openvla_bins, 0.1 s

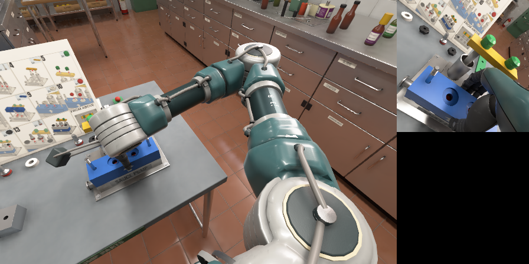R -206 69 501, -2 68 74, -54 -63 56, 50, tips 15 13 124, 21 78 125, 4 78 125, -12 78 121, -27 74 109. Base. Head -47 49. Camera 1348, 0 -66 -75

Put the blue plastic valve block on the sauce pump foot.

128 128 128 128 128 128 93 128 128 128 128 128 128 128 128 128 128 128 128 128 128 128 128 128 128 128 128
